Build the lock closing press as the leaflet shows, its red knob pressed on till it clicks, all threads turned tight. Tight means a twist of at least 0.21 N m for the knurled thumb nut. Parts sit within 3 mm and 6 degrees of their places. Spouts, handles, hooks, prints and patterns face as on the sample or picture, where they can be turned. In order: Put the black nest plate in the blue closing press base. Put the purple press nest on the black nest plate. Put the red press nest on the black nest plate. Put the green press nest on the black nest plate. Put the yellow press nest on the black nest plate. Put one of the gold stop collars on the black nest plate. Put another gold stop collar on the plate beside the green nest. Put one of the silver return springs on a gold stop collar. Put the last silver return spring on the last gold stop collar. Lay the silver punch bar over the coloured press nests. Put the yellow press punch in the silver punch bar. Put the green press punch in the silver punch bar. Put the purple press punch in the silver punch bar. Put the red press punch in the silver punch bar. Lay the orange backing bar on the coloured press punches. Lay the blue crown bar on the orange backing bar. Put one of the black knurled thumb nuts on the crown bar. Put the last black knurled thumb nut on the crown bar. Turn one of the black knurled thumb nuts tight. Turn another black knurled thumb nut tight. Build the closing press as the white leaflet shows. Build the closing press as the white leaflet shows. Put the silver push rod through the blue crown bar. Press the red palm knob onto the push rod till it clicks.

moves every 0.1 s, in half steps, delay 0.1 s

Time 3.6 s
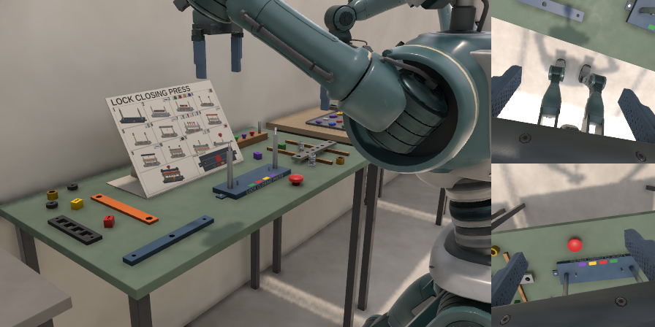C519 R559562543501600500444500417110e628483559 L486533491500600500556500583110e491492417

hold
R500500502
R496500507501500504500
R490498516502500509500
R484494525505500513500e515502499
R480492537508498518500e521502496
R475490548509498523500e529506500
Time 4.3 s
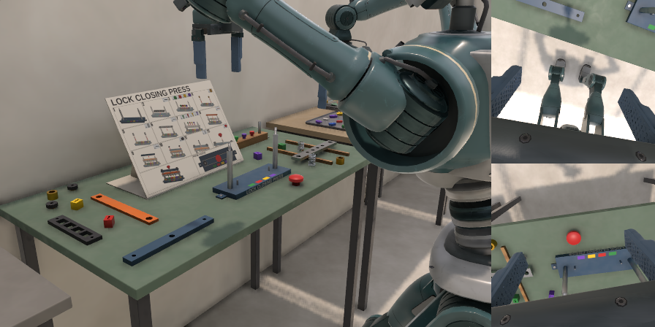C519 R557561547495600502444499417110e630484559 L486533492500600500556500583110e491492417

R470484561512496527500e534510501
R468480571516494532500e539514500
R468474579519494537500e545518502
R471466586524492538500e549522502
R474460591528490539500e549528502
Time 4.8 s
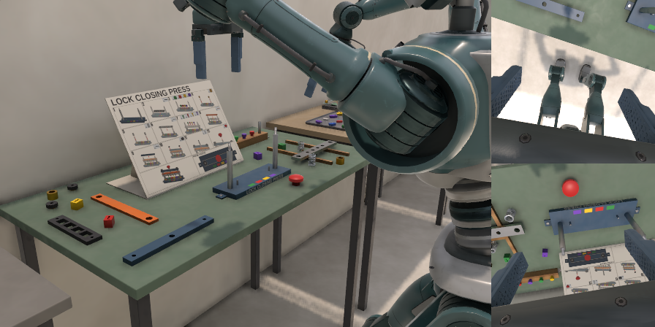C519 R549557564467593513449494414110e640488559 L486533491500600500556500583110e491492417

R477454595532488542500e551534501
R481446596538484541500e553538501
R488440594546480541500e551544501
R493436589553478538500e549550502
R498436577558476535500e544556503
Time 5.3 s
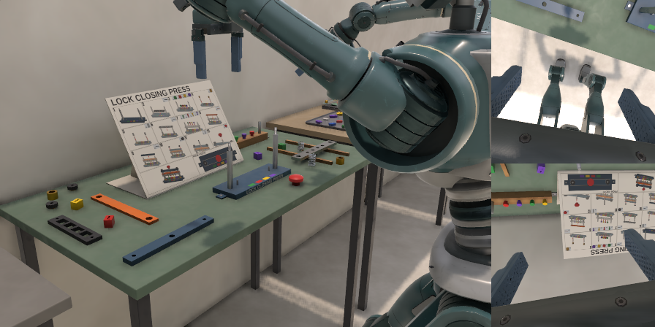C519 R543543590431565533463507407110e654498560 L486533491500600500556500583110e491492417

R500436566563474532500
R502438549568474527500
R501440533575474524500
R497446516579474521500
R490454500582474518500
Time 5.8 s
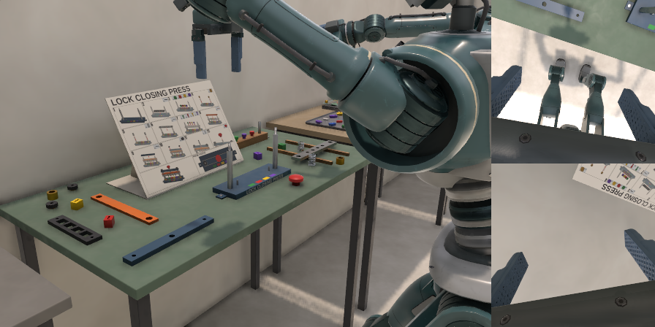C519 R542526606409518537478555419110e663514561 L486533491500600500556500583110e491492417

R483462482587474515500
R479470465591474514500
R474480449595474515500
R470490438599476513500
R468498430601476514500
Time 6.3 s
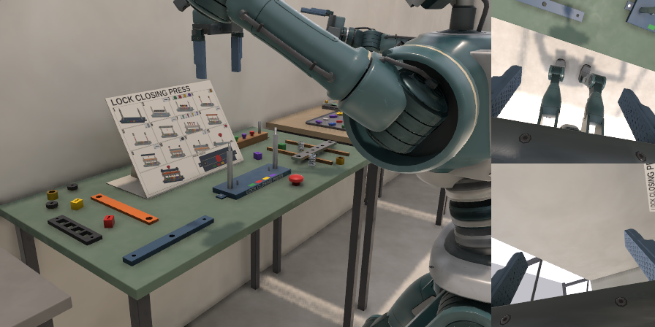C519 R537517599402482509480596482110e661531567 L486533491500600500556500583110e491492417

R468508423603476514500e458536524
R466520419605476517500e454516523 Le500496500
R467530415607474517500e452508522
R471540416607470517500e450500522
R476552421603466516500e444494521
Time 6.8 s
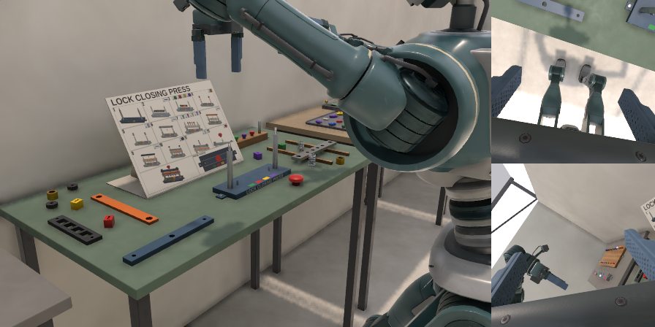C519 R528520577409481463460565564110e648539573 L486534491500600500556500583110e491491417

R480558430601464516500e445486519
R486566442599462515500e450478516
R493568456597458515500e450474514
R500568473592456512500e451470510 Le500500498
R506566489587454507500e452460506
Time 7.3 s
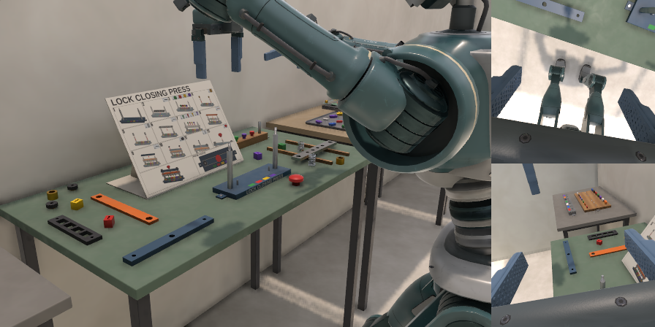C519 R523537559430521431428484568110e634535577 L486533491500600500556500583110e491491417

R513560507583454504500e458460503
R518550522578456501500e463458500
R523542536573456495500e468454497
R527530545565458492500e468454495
R528518551560462488500e475454493
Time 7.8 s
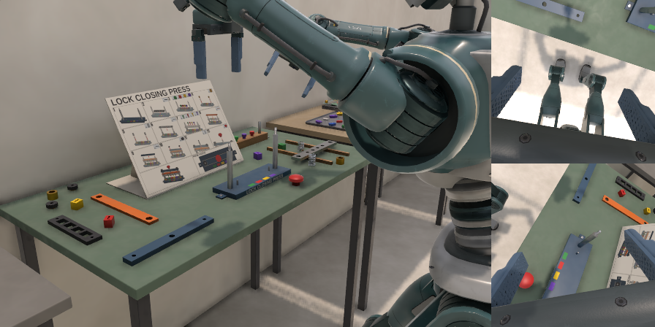C519 R527552562459571443413452502110e623524578 L486533491500600500556500583110e491491417

R531508556554466487500e479456491
R531498556549470484500e486458489
R531490554543474483500e486462489
R530484550536478483500e488466489
R529482545530482484500e492470490
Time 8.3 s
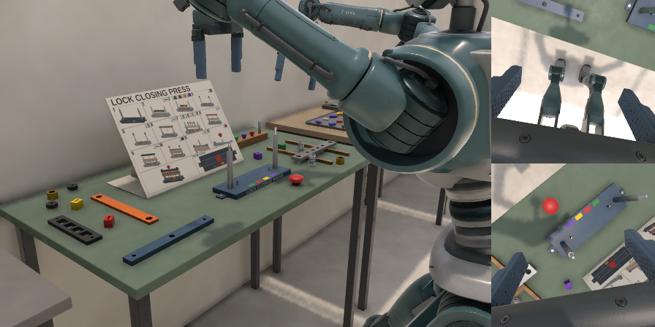C519 R536553578484596476415475454110e618512575 L486533491500600500556500583110e491492417

R524482538525484487500e494474490
R519482533521488488500
R517484524517492489500
R513488517510496494500
R506494510505498497500
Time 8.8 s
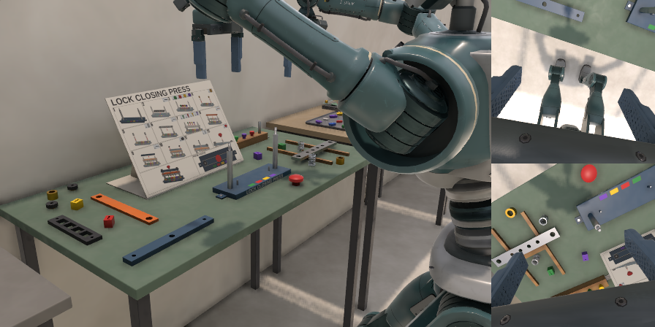C519 R542548588498600498421497439110e616506573 L486533491500600500556500583110e492492417

hold
hold
hold
B505497499
B514492497
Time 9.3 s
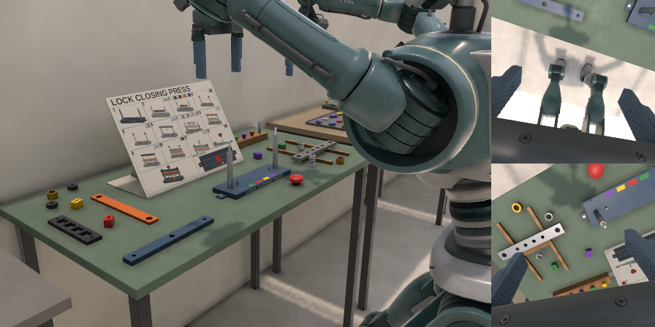C519 R543547589500600500421500438110e616505573 L486533491500600500556500583110e492492417

B525486495
B534480493
B541475492
B547472491
B551469490
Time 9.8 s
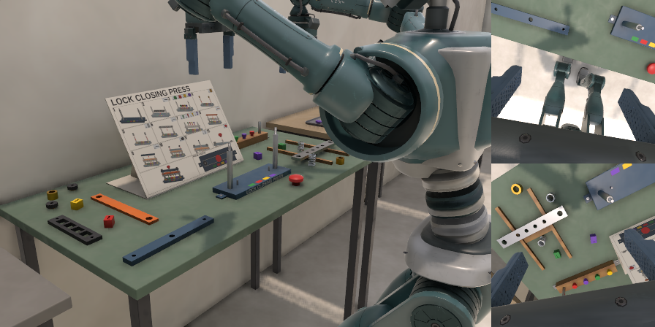C519 R539547605500600500420500440110e611505588 L480533509500600500558500582110e484492435

B554468489
B555467488
B554468489
B551470490
B546473491
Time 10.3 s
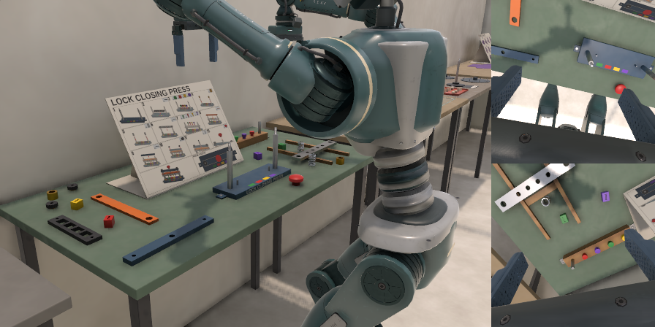C519 R531548640500600500418500443110e603505619 L468533546500600500561500579110e469492471

B540476492
B532481493
B523486495
B513492497
hold
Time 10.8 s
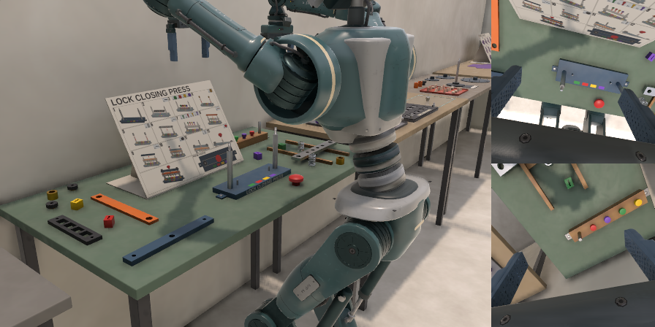C519 R527548664500600499416500446110e598505640 L461534572500600500564500577110e460492497

hold
hold
hold
hold
hold
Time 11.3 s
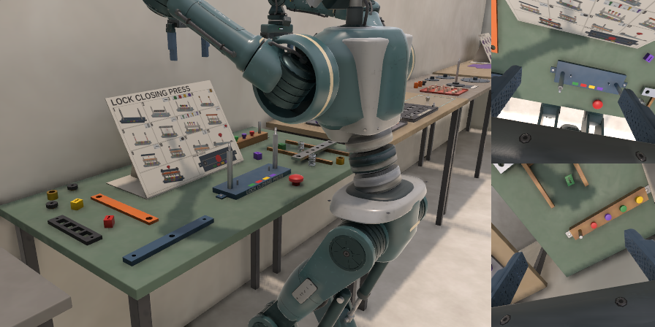C519 R527547664500600500416500446110e598505641 L461533572500600500564500577110e459492498

hold
L493508492500492500500
L487516483500482500500
L481522473500472500500
L476526468500466500460
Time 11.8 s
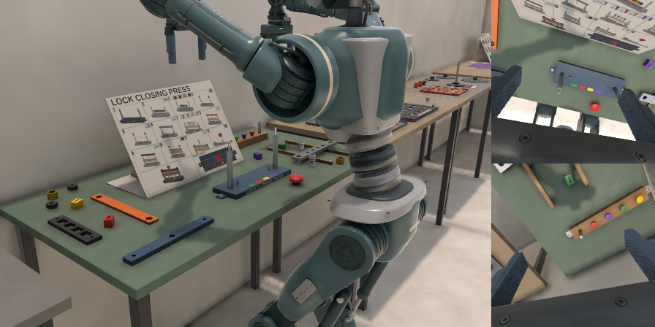C519 R527547664500600500416500446110e598505641 L459536570500600500556500583110e458492496

L472528467500464500460
L472530467500462500460
L475530466500462500460
L477528466500464500468e495504466
L474528468500464500500
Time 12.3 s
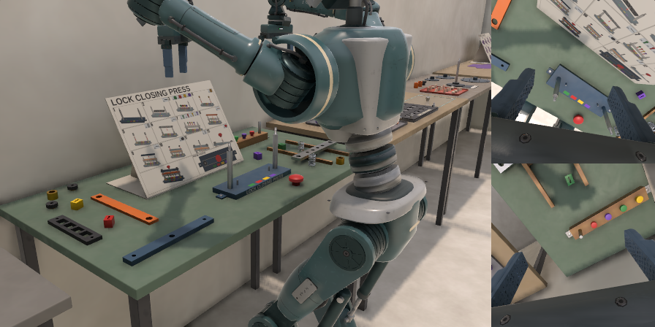C519 R527547664500600500416500446110e598505641 L452544561500600500524500597079e455495486

L474528468500464500500
L473530465498464500500
L474530468500462500500
L474530468500462500500
L475528466500464500500
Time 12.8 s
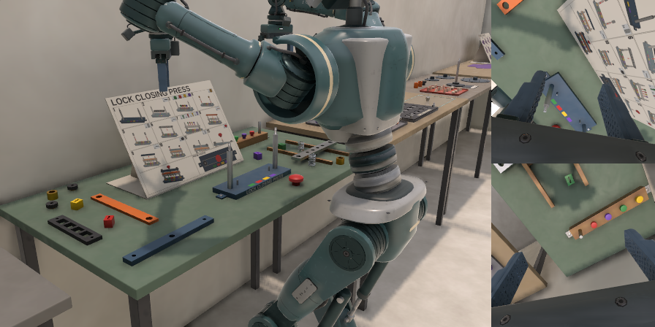C519 R527547664500600500416500446110e598505641 L445552552500600500488500599060e453498477

L475528466500464500500
L474530468500464500500e500508471
L474530468500464500500
L474528468500462500500
L475528466500462500500
